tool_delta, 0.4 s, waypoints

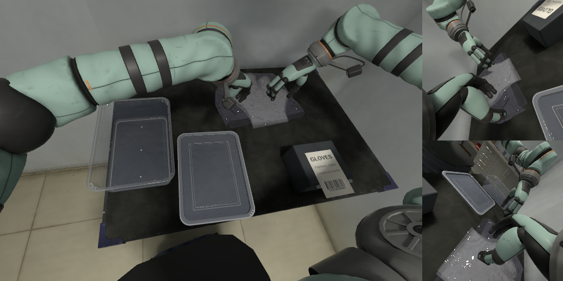R 240 361 372, -1 100 -4, -98 -2 -21, 41, tips 13 12 104, 18 66 106, 3 66 105. L 96 362 338, -4 100 7, -82 1 -57, 36, tips 13 -15 104, 17 -64 106, 4 -64 105. Base. Head -20 44. Camera 461, 8 86 50, 100 -10 0

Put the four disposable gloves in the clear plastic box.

R504498576500501499501t500499500i500500500m500500500 L513460574501499499501t500500500m500500500 B500500500
